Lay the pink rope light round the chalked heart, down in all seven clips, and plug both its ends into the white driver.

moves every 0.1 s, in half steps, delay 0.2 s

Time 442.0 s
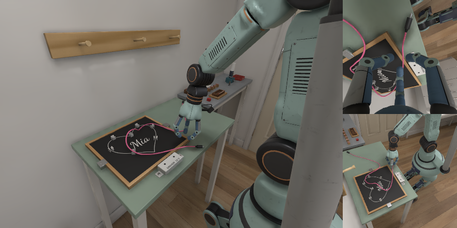C530 R516602388480598496468489406027t500478646i519511646m482511646e568482341

R447490506479578519500
R447490506474578519500i503502501
R448490505473574520500t500499500
R446490504470574520500
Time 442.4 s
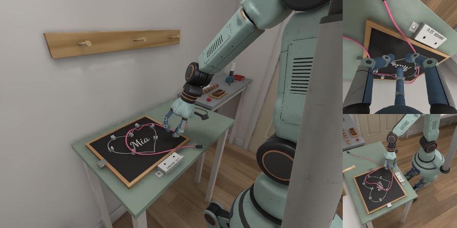C530 R503599389462592496422465448029t500477647i519511646m481511646e566483342

R446490504469574518500
R447490506466572517500
R444490506463570517500
R435492507463566517500
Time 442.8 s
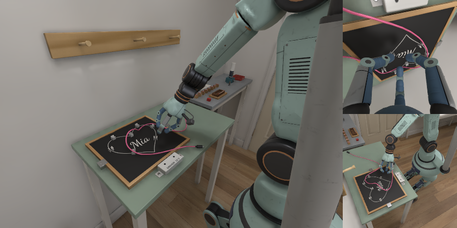C530 R492597390449586499414449499030t500477647i520512646m480511647e564484344

R422494508463560517500
R407502511473534513500
R404506510488510510500
R437506505
